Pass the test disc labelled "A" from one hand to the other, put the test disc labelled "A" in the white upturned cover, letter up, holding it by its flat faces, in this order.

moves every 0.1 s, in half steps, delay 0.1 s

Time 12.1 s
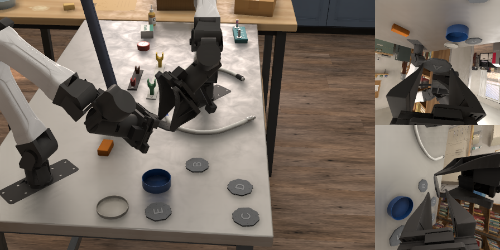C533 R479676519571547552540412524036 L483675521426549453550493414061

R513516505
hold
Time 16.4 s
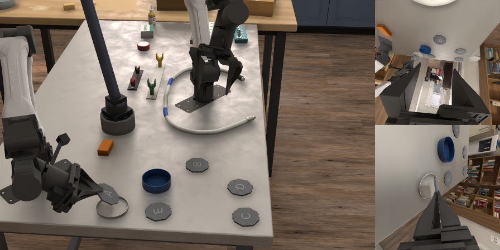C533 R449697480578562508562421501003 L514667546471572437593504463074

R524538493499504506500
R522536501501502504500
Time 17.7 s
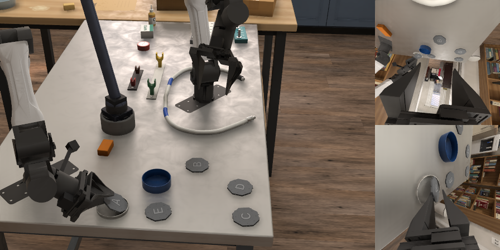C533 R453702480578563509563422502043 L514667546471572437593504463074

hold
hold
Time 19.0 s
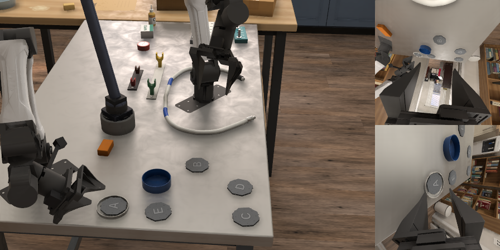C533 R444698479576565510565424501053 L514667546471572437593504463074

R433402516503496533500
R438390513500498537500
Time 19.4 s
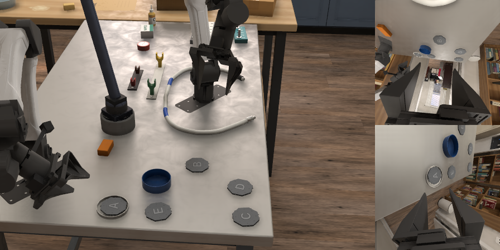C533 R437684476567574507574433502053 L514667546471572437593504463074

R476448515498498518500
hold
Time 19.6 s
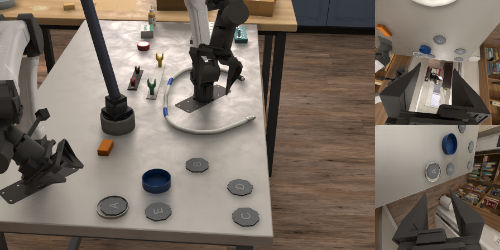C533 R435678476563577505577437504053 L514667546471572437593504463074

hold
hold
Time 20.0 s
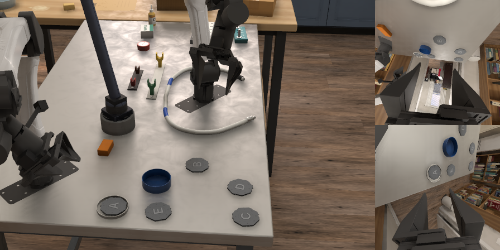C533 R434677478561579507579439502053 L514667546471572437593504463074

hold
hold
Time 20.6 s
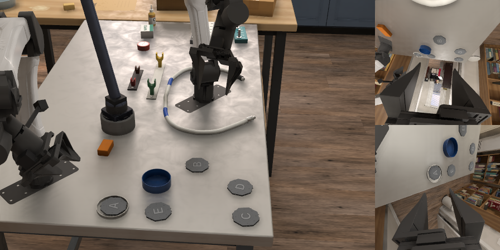C533 R434677478561579507579439502053 L514667546471572437593505463074

hold
hold
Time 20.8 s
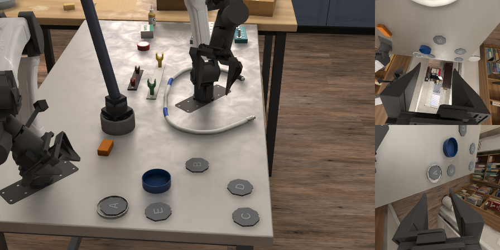C533 R434677478561579507579439502053 L514667546471572437593505463074

done
